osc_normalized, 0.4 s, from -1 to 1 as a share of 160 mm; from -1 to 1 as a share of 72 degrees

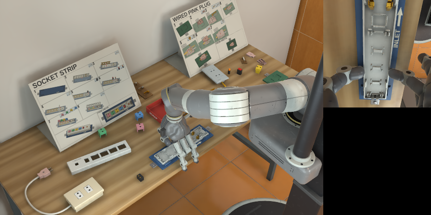R 382 309 18, -1 -1 -100, -100 -9 1, 46, tips 0 -37 160, 30 94 176, 0 32 161, -30 94 176. Base. Camera -527 1008 1318, 60 -42 -68, -58 -82 0

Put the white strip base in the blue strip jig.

[-0.001, 0.002, 0.029, 0.000, 0.000, 0.000, 0.20, 0.000, -0.069, 0.076, 0.000, 0.056, -0.025, 0.000, 0.073, 0.063, 0.000, 0.056, -0.025, 0.000, 0.000, 0.000]
